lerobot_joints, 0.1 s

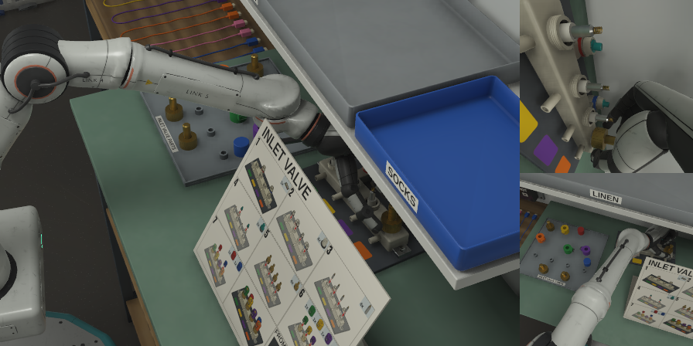R joints 1 31 85 -83 32 20, 836 -157 63, 18 -75 -64, 97 22 2, 25, tips 21 34 177, 21 99 178, 9 62 105, -14 56 92, -31 55 84. Torso joints 320. Base. Camera 407 -1131 1130, 14 72 -68, 98 -22 -3
{"j1.pos": 0.9, "j2.pos": 30.9, "j3.pos": 85.5, "j4.pos": -83.3, "j5.pos": 32.1, "j6.pos": 19.5, "grip.pos": 18, "thumb_x.pos": 21.1, "thumb_y.pos": 34.2, "thumb_z.pos": 176.9, "index_x.pos": 21.3, "index_y.pos": 99.3, "index_z.pos": 178.3, "middle_x.pos": 9.0, "middle_y.pos": 61.9, "middle_z.pos": 105.2, "ring_x.pos": -13.9, "ring_y.pos": 56.1, "ring_z.pos": 92.5, "little_x.pos": -30.5, "little_y.pos": 55.4, "little_z.pos": 84.1, "t1.pos": 320.2, "forward.pos": 0.0, "left.pos": 0.0, "turn_left.pos": 0.0}

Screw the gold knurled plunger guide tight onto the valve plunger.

{"j1.pos": 0.9, "j2.pos": 31.0, "j3.pos": 85.3, "j4.pos": -83.2, "j5.pos": 32.1, "j6.pos": 19.3, "grip.pos": 18, "thumb_x.pos": 21.3, "thumb_y.pos": 34.3, "thumb_z.pos": 176.9, "index_x.pos": 21.8, "index_y.pos": 98.5, "index_z.pos": 178.2, "middle_x.pos": 8.9, "middle_y.pos": 62.1, "middle_z.pos": 105.1, "ring_x.pos": -13.9, "ring_y.pos": 56.7, "ring_z.pos": 93.8, "little_x.pos": -30.3, "little_y.pos": 55.8, "little_z.pos": 83.5, "t1.pos": 320.2, "forward.pos": -0.1, "left.pos": 0.2, "turn_left.pos": 0.0}
